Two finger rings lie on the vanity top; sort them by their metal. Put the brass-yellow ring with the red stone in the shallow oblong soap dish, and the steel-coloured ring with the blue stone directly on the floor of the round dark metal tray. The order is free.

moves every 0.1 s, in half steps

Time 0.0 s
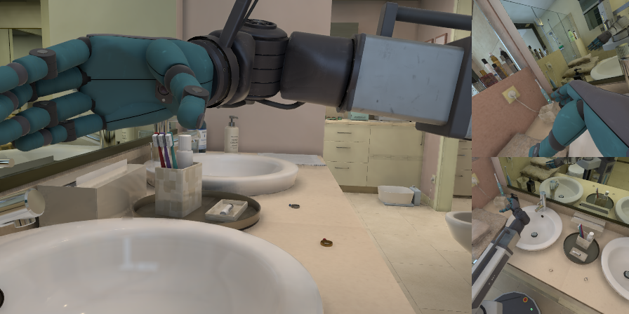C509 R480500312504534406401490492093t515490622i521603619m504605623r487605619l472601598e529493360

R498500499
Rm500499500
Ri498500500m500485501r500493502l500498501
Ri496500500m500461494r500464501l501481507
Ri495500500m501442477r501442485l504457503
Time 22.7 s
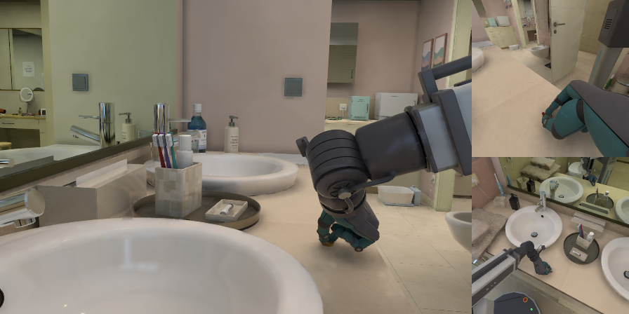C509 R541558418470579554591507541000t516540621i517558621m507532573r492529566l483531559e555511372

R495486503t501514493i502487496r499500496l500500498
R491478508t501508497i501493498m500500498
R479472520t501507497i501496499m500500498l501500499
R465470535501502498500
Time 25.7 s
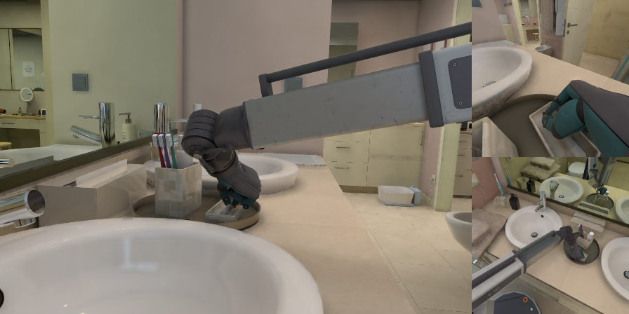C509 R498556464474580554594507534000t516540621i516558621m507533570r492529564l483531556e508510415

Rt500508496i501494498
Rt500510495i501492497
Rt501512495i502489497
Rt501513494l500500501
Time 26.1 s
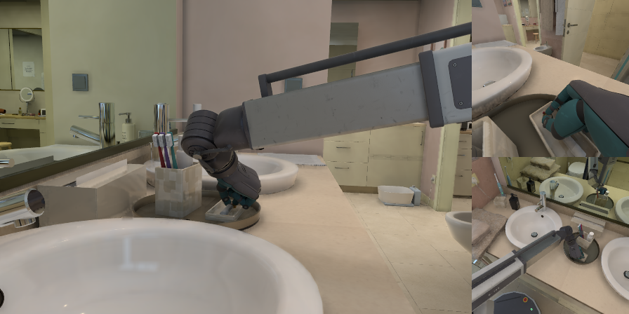C509 R498556464475580554594507534000t516540621i517558621m507533570r492529564l483531556e508511415

R499500497t500506497i501495499m500500503r500500503l501500503
R501496498t499491500i499507501m500501511r500499506l501499507
R499488497t498481501i498516501m500502510r499501509l500501509
R499480497t499479502i498518502m500502512r499501507l499502511
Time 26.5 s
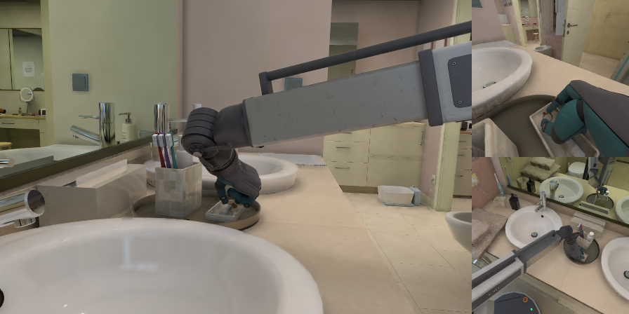C509 R498554464475581554594507534007t515529621i516568623m507534579r492529572l482531564e508510415

R500472494t500486501i499512500m499503508r499501505
R503466491i500504500m499502506r500501503l500501506
R505454485t500499500r500501503l501501502
R510444476r500501502l501500502
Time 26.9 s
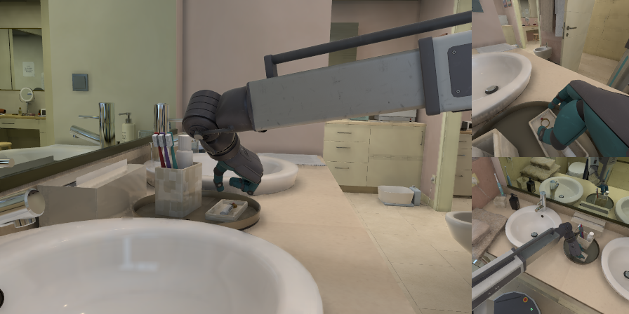C509 R499546462474581553594507534021t515520622i515575623m506536586r492530577l482532570e509503413

R516438463r500501501
R519438456
R518448458
R512464464
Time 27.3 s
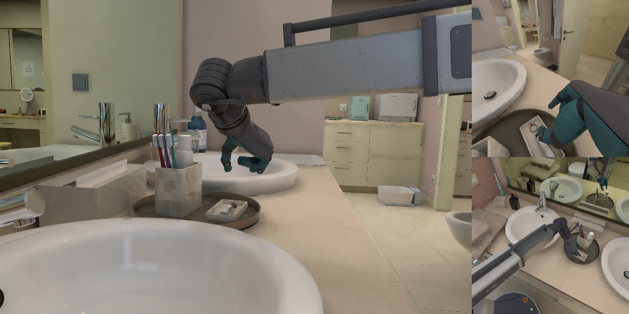C509 R503535454474581553594507535021t515520622i515575623m506536586r492531578l482532571e513492406

R507482479
hold
hold
hold
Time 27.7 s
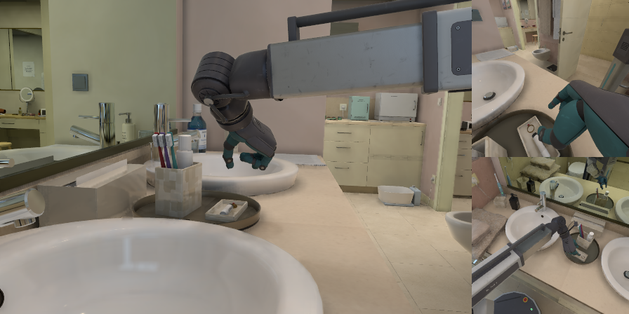C509 R504532452475581554594507534020t515520622i515575623m506536586r492531578l482532571e515490403

hold
hold
hold
hold
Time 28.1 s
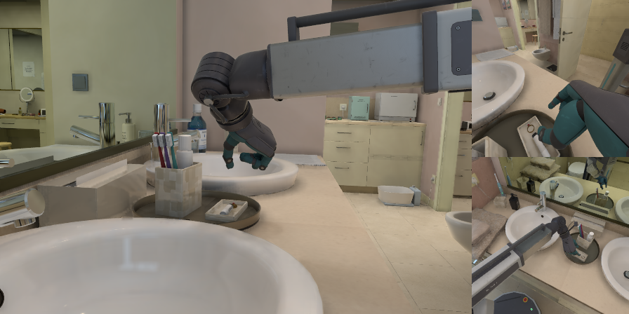C509 R504532452475581554594507534020t515520622i515575623m506536586r492531578l482532571e514490403

hold
hold
hold
hold
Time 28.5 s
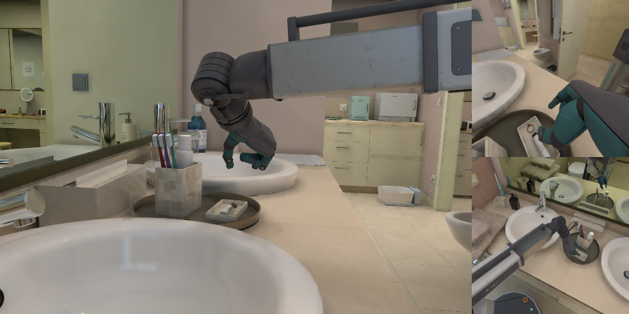C509 R504532452475581554594507534020t515520622i515575623m506536586r492531578l482532571e514490403

done
